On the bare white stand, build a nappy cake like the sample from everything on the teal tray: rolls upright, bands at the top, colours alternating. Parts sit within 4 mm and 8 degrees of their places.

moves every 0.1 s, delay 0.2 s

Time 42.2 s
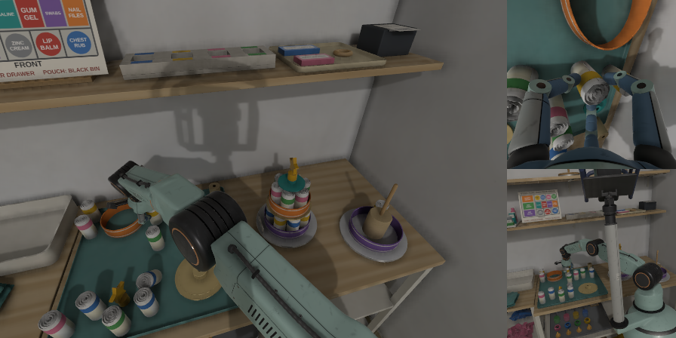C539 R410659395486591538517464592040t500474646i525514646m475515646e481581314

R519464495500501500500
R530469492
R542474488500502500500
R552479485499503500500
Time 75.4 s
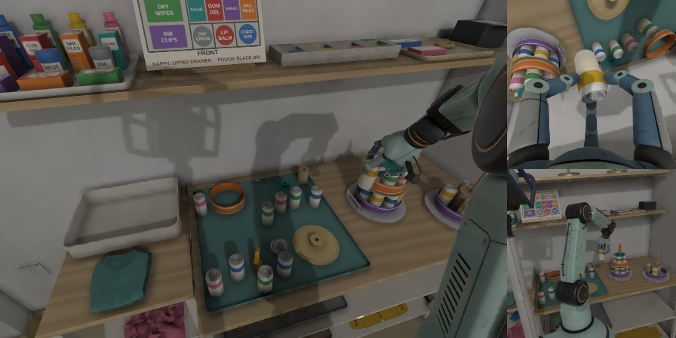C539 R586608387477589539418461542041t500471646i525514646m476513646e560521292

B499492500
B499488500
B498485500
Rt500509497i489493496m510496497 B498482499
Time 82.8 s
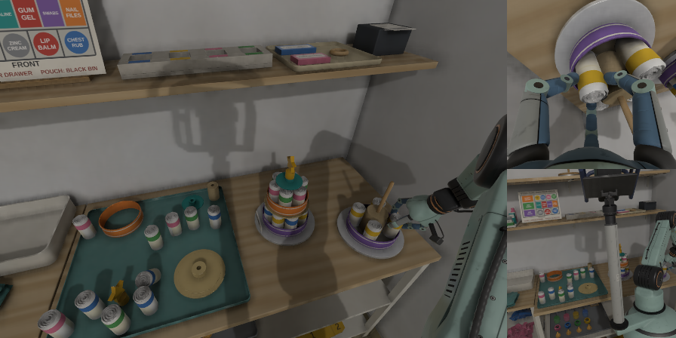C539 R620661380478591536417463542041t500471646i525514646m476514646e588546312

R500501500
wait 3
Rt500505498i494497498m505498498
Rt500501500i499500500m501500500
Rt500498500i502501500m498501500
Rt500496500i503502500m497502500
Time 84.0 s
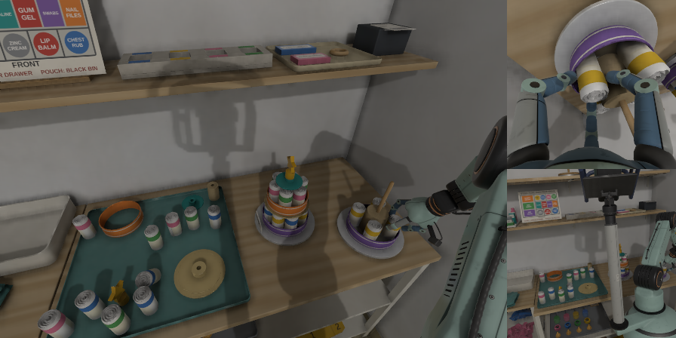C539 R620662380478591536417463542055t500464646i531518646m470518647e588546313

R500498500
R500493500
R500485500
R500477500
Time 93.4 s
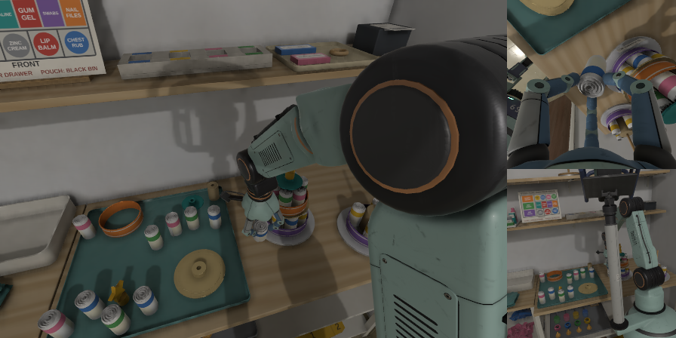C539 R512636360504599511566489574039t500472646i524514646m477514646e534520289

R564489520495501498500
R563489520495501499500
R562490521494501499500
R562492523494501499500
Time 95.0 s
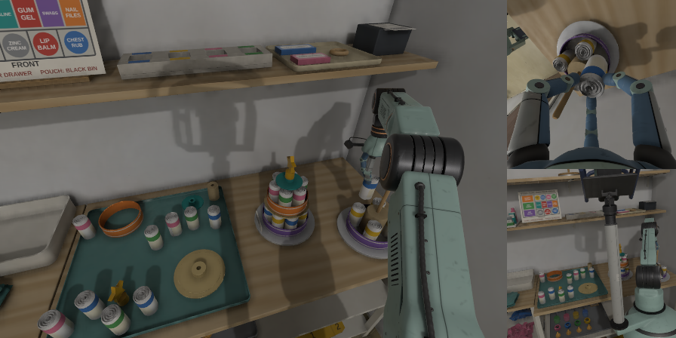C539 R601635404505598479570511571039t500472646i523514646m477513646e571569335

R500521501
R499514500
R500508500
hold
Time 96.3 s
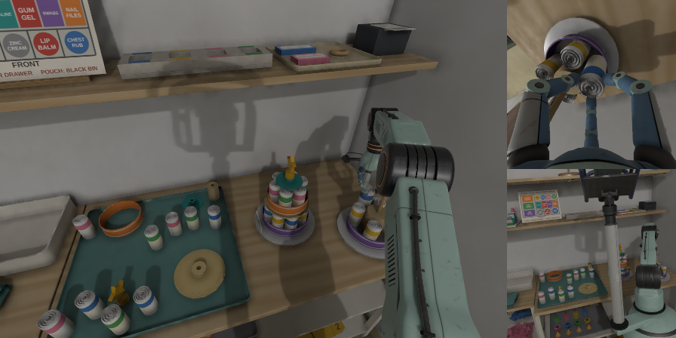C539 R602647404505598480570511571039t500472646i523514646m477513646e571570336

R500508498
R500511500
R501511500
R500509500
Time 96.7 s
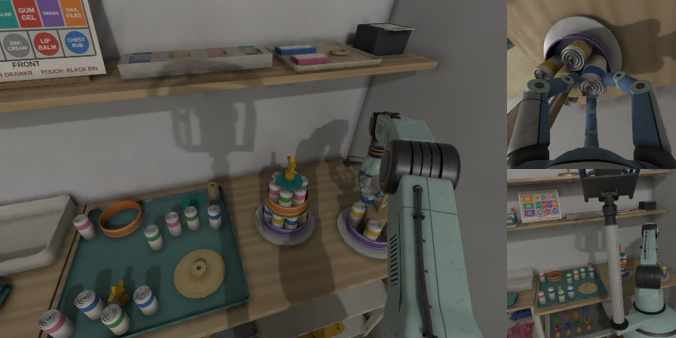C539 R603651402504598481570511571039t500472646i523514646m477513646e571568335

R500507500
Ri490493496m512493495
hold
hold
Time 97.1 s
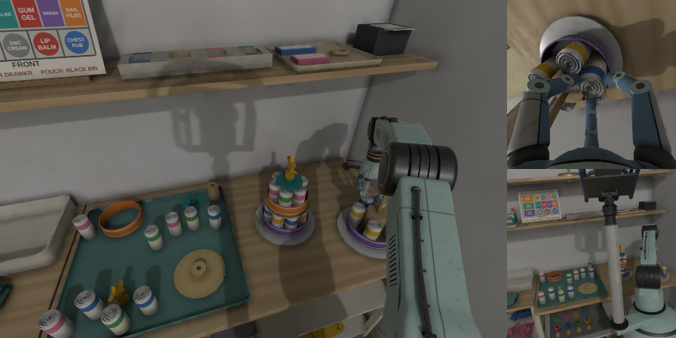C539 R603654402504598481570511571039t500472646i523514646m477513646e572569336

Rt500505498i495496498m506496498
Rt500499500i499500500m500499500
Rt500498500i502501500m498501500
Rt500496500i503502500m496502500
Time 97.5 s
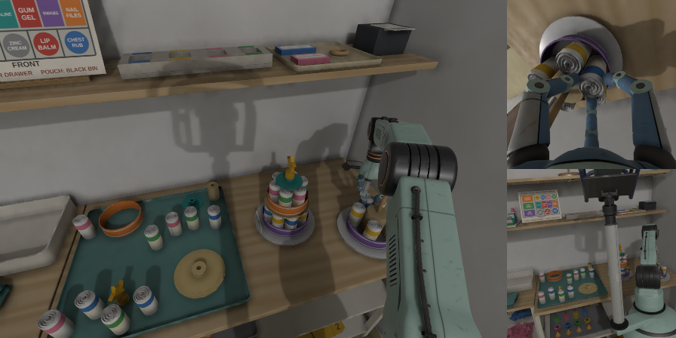C539 R603654402504598481570511571040t500471646i524514646m476514647e572569336

Rt500493500i507504500m492505500
Rm493504500
hold
hold
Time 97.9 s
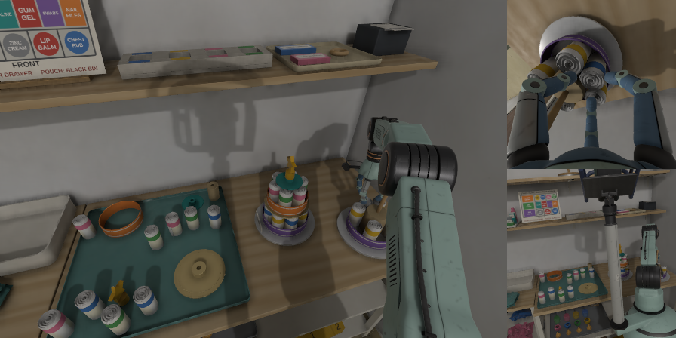C539 R603654402504598481570511571054t500464646i530517646m470518647e572569336

R500498500i501501500
R500493500
R500486500
R500477500
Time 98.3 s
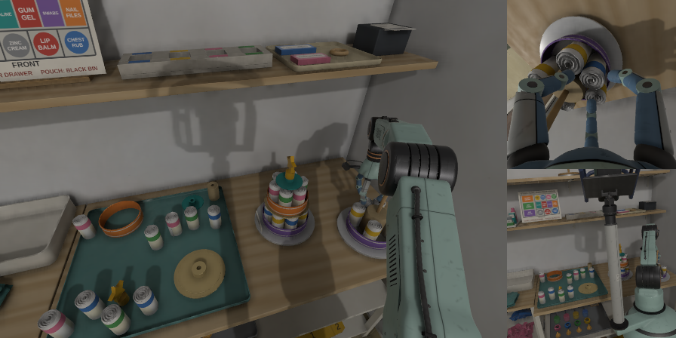C539 R603652402504598481570511571058t500463646i532518646m468519647e571569335

R495470497
R488466493
R479466487500501500500
R470469481501501500500
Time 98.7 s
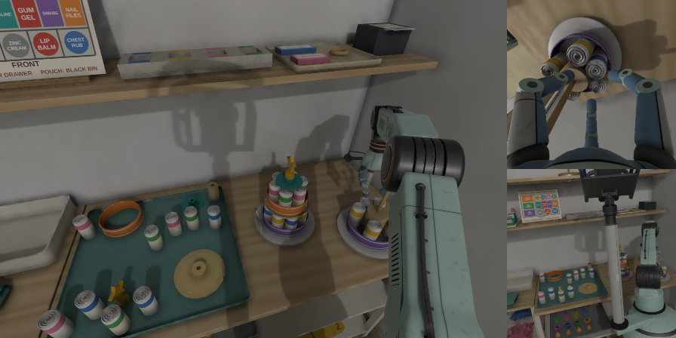C539 R600640401505598481570510571058t500463646i532518646m468519647e569562332

R460473476502501500500
R451479471
R445482468501501500500
R444484467502502500500
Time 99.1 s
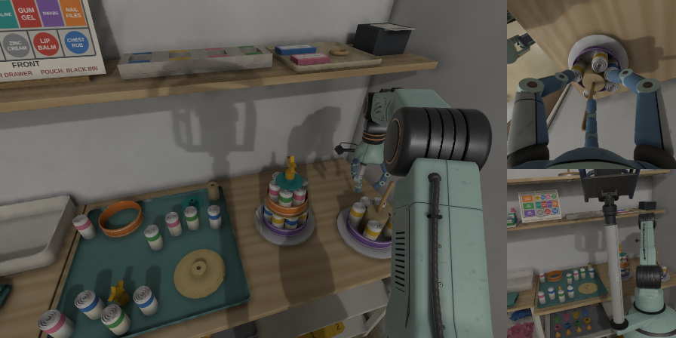C539 R584629391505599483570508570058t500463646i532519646m468519647e559543321

R444489468503502500500
R443494469503502500500
R442500471504503500500
R441507473506504500500
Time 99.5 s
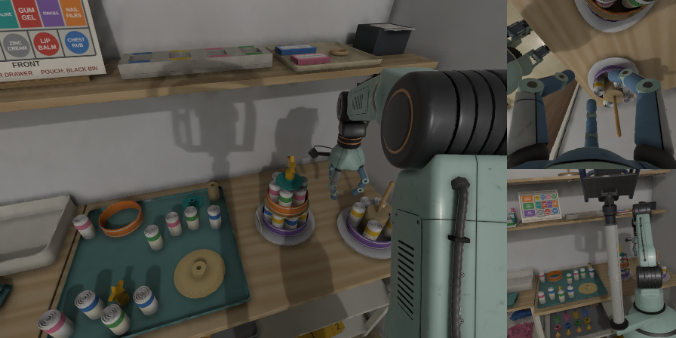C539 R559624377505599488572504569058t500463646i532519646m468519647e547528306

R440512476507504500500
R440515481508504500500
R440516489507504500500
R441516499505504500500
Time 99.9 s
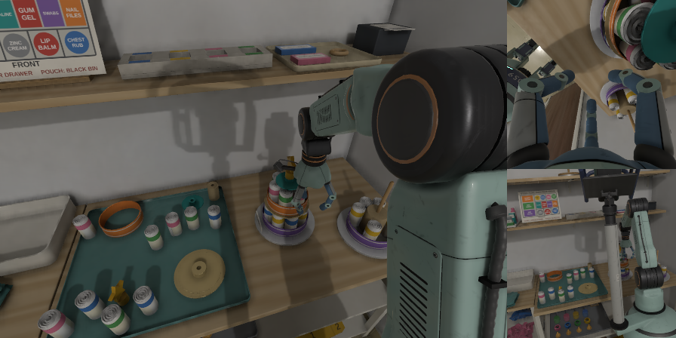C539 R533629367507600498576496565058t500463646i532519646m468519647e539522295

R442516510503503500500
R443516520502501500500
R442516527502501500500
R443515531
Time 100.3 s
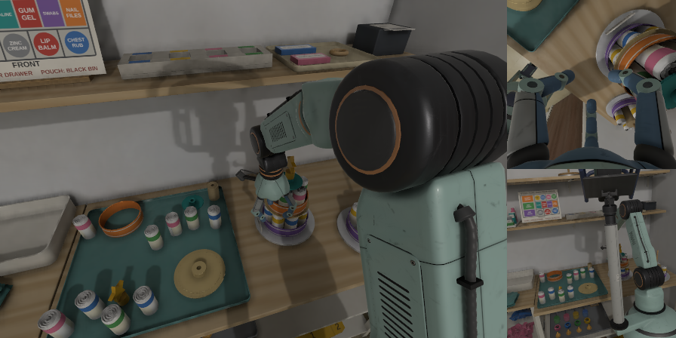C539 R508635371508600503579491561058t500463646i532519646m468519647e529527300

R444515532501500501500
R443516533501500501500
R447516530
R454517526501500500500
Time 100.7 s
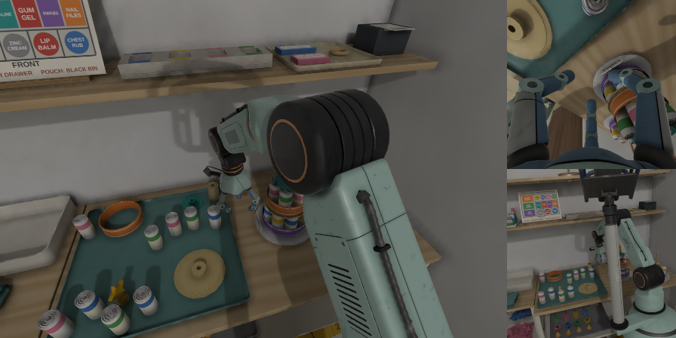C539 R483642384509600505579490560058t500463646i532519646m468519647e515542313

R464518522502500500500
R474517516
R485513510
R493509505
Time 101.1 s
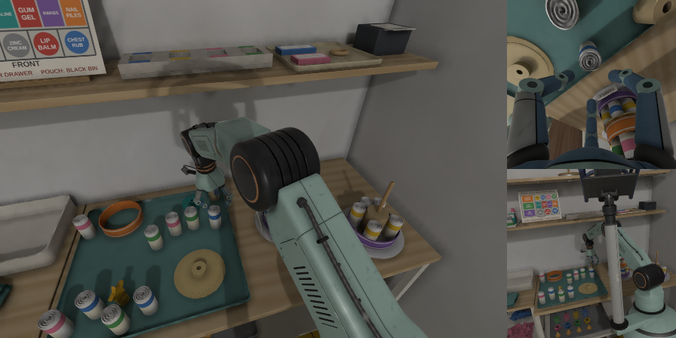C539 R467649394509599506579489560058t500463646i532519646m468519647e505558321

R498506502
hold
hold
hold
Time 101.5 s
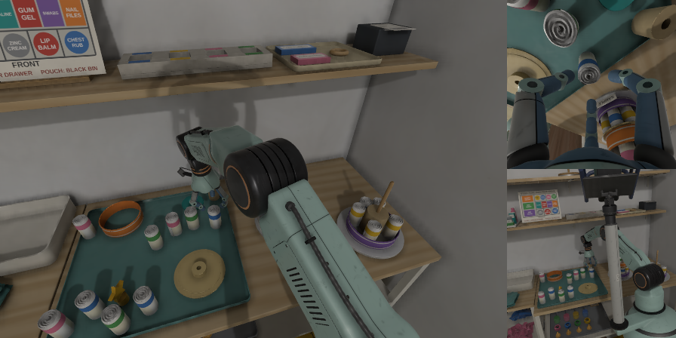C539 R465652395509599506579489560058t500463646i532519646m468519647e504561322

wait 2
R500504500
R500509500
R500515500
R500518499
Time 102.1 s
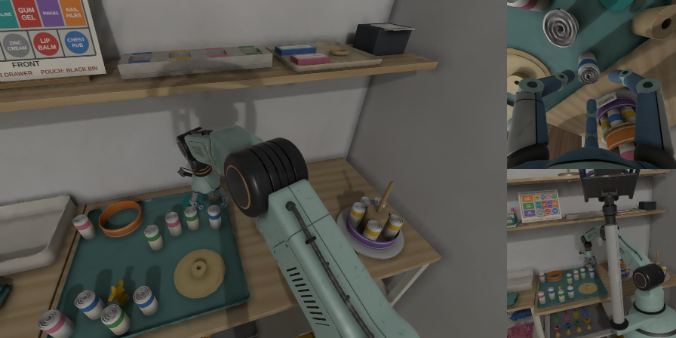C539 R465653395509599506579489560058t500463646i532519646m468519647e503561323

R501516499
R500511500
hold
hold
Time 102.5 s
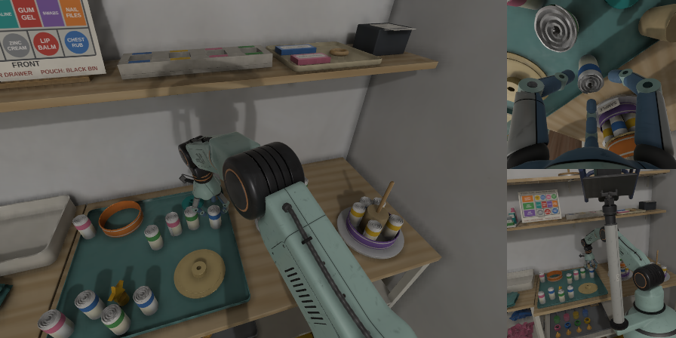C539 R465660395509599506579489560058t500463646i532519646m468519647e503564324

R500500500
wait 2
Rt500504500i496498500m504497500
hold
Rt500504500i496498500m504498500
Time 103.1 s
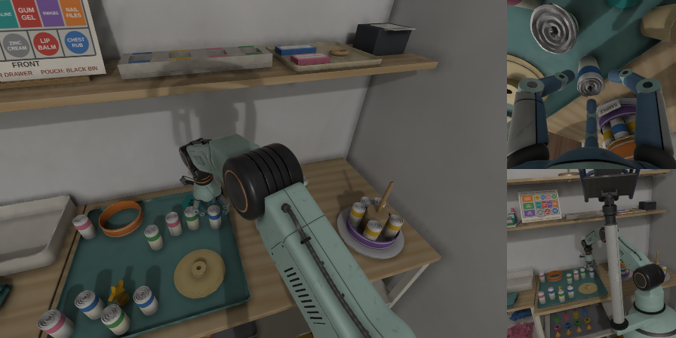C539 R465661395509599506579489560056t500464646i531518646m468518647e503564324

Rt500504500i496497500m505498500
Rt500504500i496498500m504498500
Rt500504500i496498500m504498500
Rt500504500i496498500m504497500
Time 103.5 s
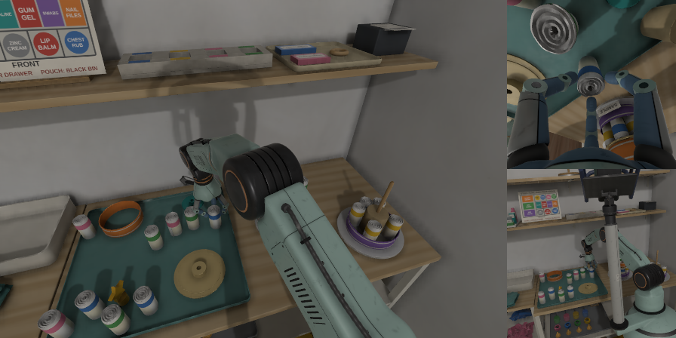C539 R465661395509599506579489560044t500470646i526515646m474515647e503564324

Rt500504500i496497500m504497500
Rt500501500i498498499m502499499
Rt500505498i493496497m507496497
Rt500509497i489493495m512493495
Rt500510496i488493495m512493495
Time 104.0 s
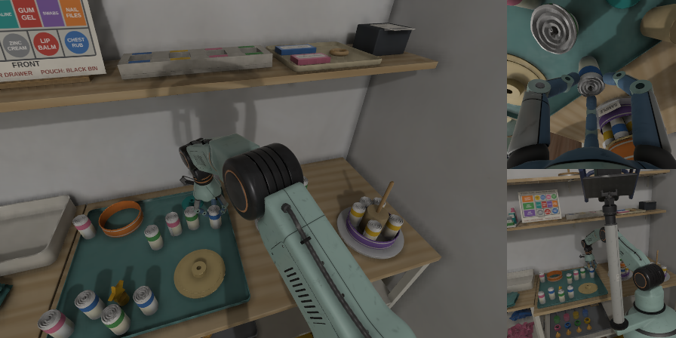C539 R465661395509599506579489560040t500472647i524514646m476514647e503564324

R500498500
R501495500
R504490498
R509485494500501500500
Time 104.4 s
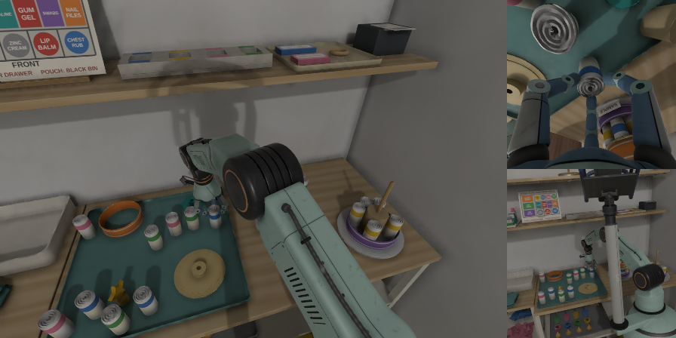C539 R465660395509599506579489560038t500473646i523514646m477513646e503564324

R517480489500502500500
R527477484499502500500
R536477480499503500500
R544478475500504500500
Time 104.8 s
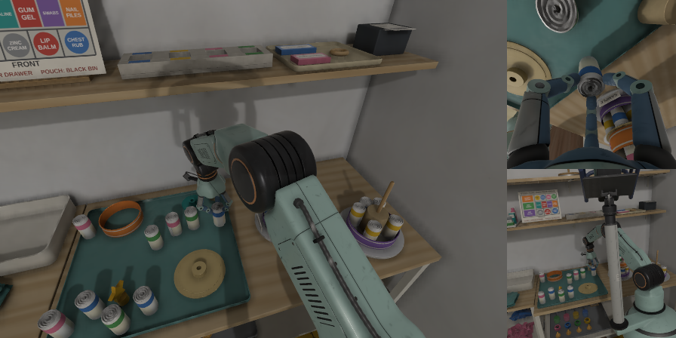C539 R472652390509599506581490558038t500473646i523514646m477513646e508553319

R548479472500504500500
R552479470499504500500
R554481471499505499500
R555483474499506499500
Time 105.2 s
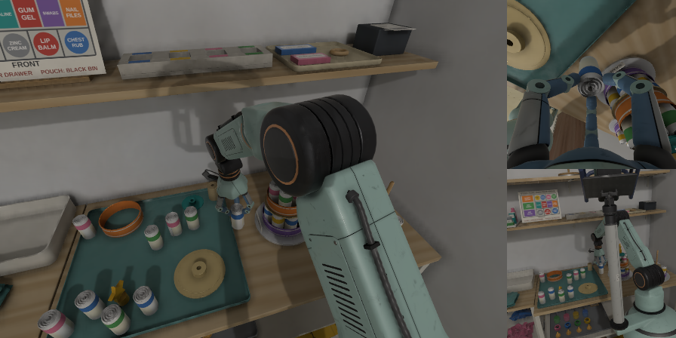C539 R493643378508600506584490553038t500473646i523514646m477513646e520535308

R555486478499507500500
R557488482499509500500
R560492487499509499500
R560496494500509499500
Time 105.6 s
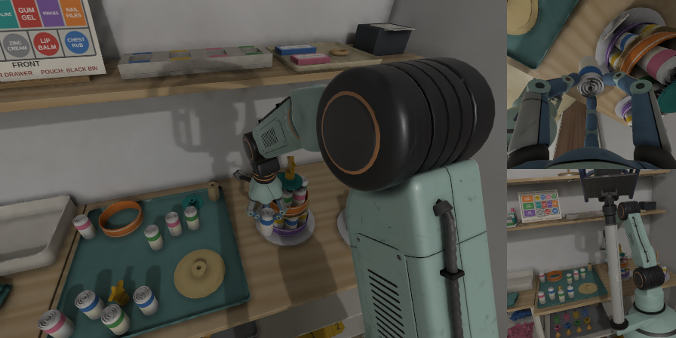C539 R517636368508600505589491544038t500473646i523514646m477513646e532524297

R562499501500508499500
R562502506499507499500
R560504512499505499500
R560507518500503499500
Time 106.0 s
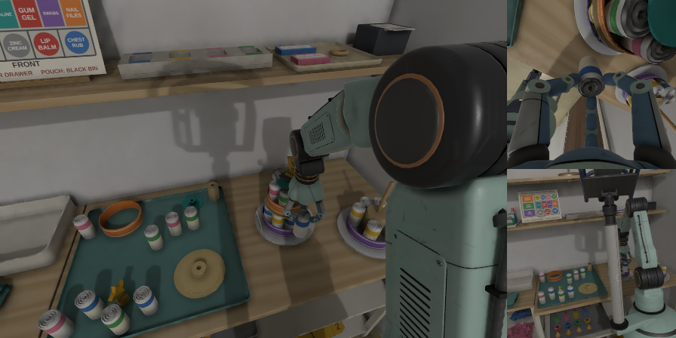C539 R543636367509600503594491533038t500473646i523514646m477513646e541522295

R560509521500502499500
R560510521500502499500
R555510520500502499500
R548512518
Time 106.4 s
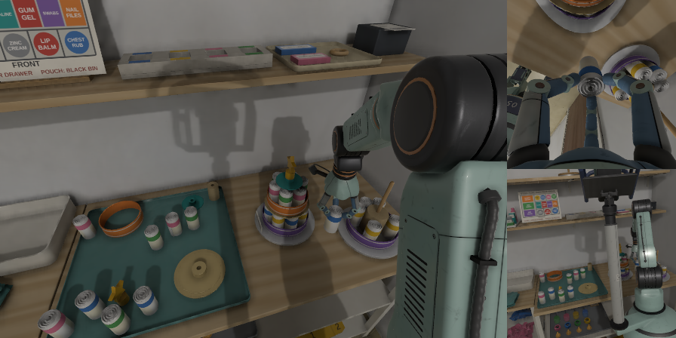C539 R569639375509600502595491529038t500473646i523514646m477513646e550527304

R540512515501501499500
R530511512
R519509508
R509507504
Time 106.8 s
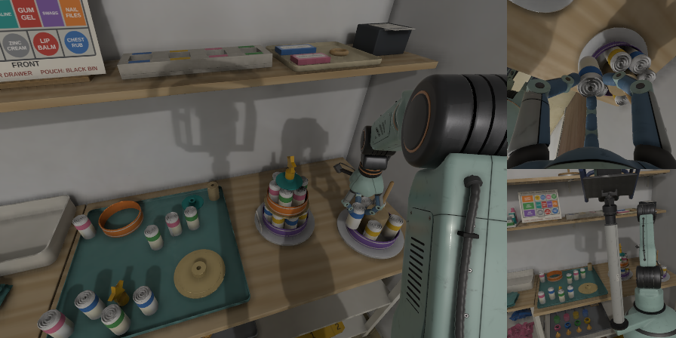C539 R587644381509600502596491528038t500473646i523514646m477513646e558533311

R503505501
hold
hold
hold
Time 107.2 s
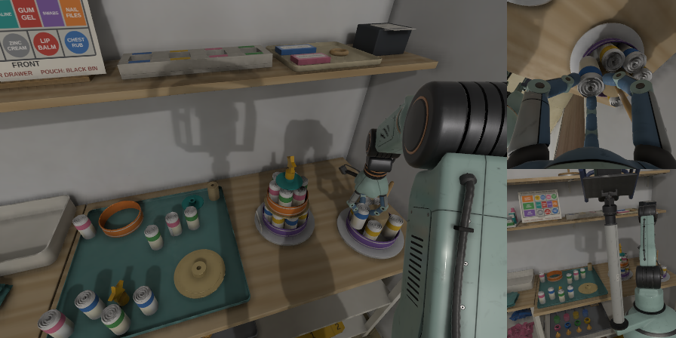C539 R589646382509600503596490528038t500473646i523514646m477513646e559535313

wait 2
R502500501
R504501502
R507503502
R507505502500501501500
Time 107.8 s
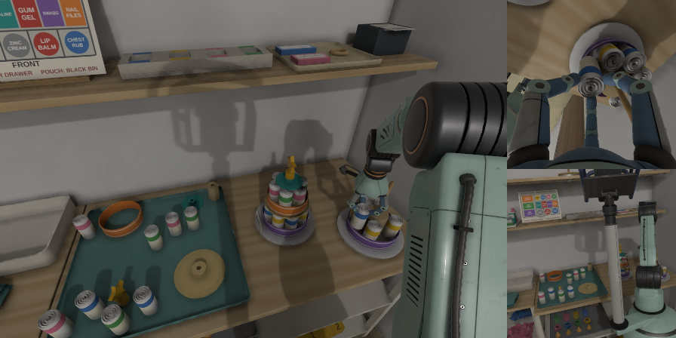C539 R590646383510599503596490528038t500473646i523514646m477513646e560535314

R505506502
R503508501
R501510500
R500512500
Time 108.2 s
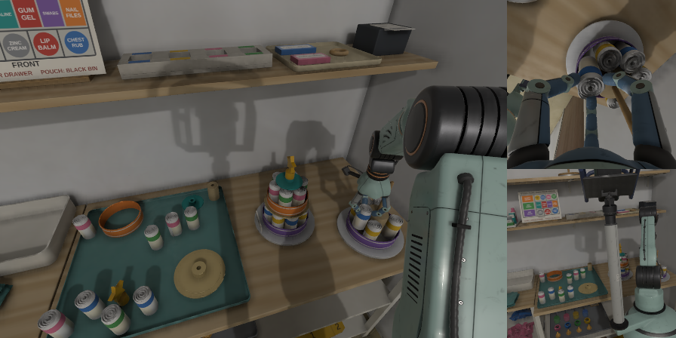C539 R592649383509600503596491527038t500473646i523514646m477513646e561537315

R500510500
R500507500
R500504500
hold
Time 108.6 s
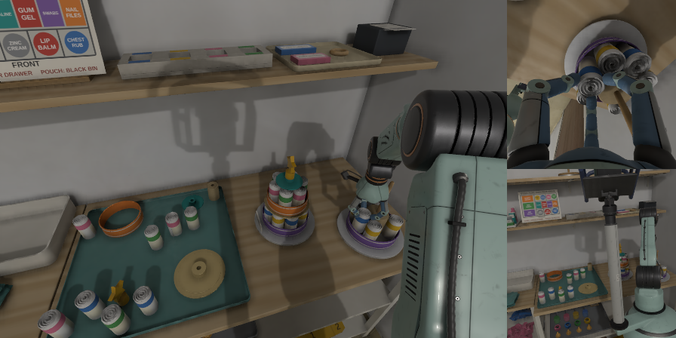C539 R592653383509600503596491527038t500473646i523514646m477513646e562539317

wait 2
Rt500504499i494496498m506497498
Rt500501500i499500500m501500500
Rt500498500i502501500m498501500
Rt500496500i503502500m496502500
Rt500492500i507504500m492504500
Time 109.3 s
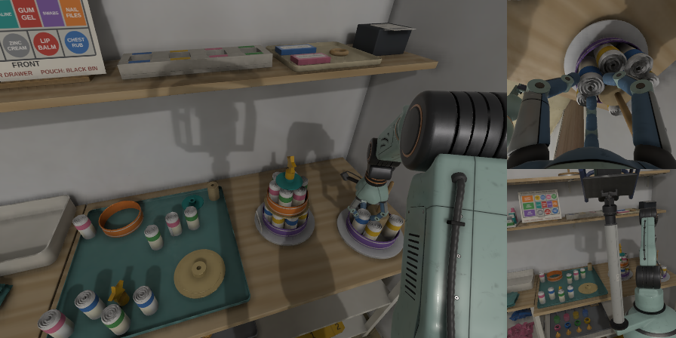C539 R592654383509600503596491527041t500471646i525515647m476514647e562539317

Ri507504500m493504500
Ri505502500
hold
R499498499
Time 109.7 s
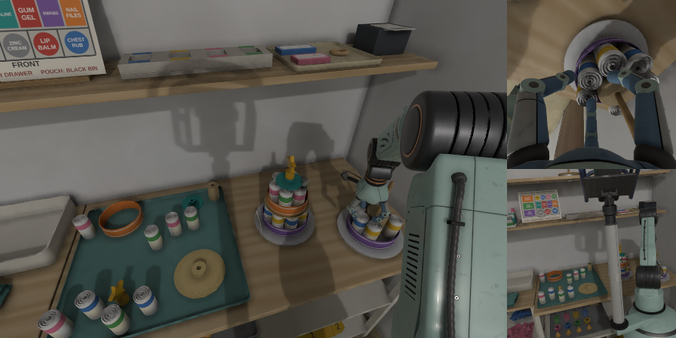C539 R592654383509600503596491527057t500464646i531518647m469518647e562539317

R499494499
R495491498
R487488496499500500500
R476487491
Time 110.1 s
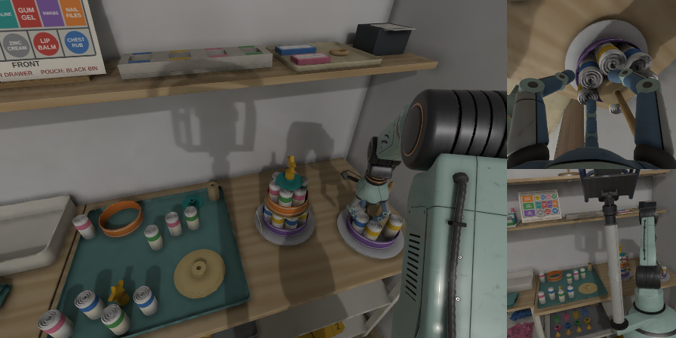C539 R591651383509600503596491527058t500463646i532518647m468518647e561538316

R465488487499500501500
R454491483499500501500
R444496480498500501500
R439499478498500502500
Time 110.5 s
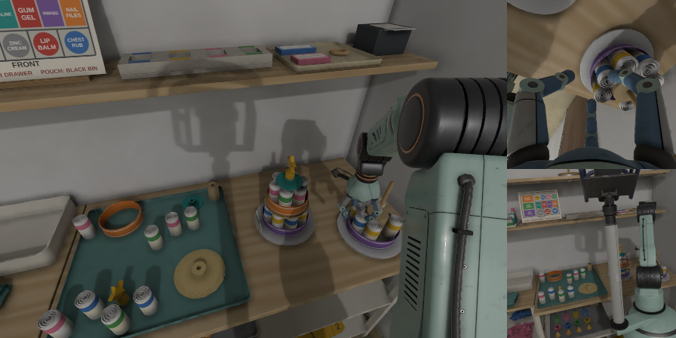C539 R577647378508600502596492527058t500463646i532518647m468519647e554532310

R437500477
R437500477499500502500
R437500477498500502500
R438500477498500502500
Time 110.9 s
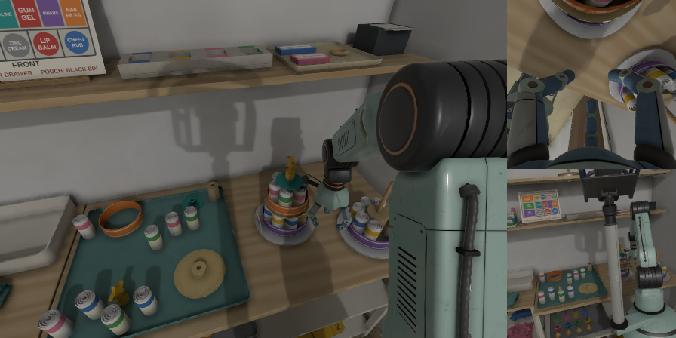C539 R550646368507600500596493527058t500463646i532518647m468519647e543527303

R437500477498500502500
R437501477498501503500
R437501477498501503500
R437500477498500502500
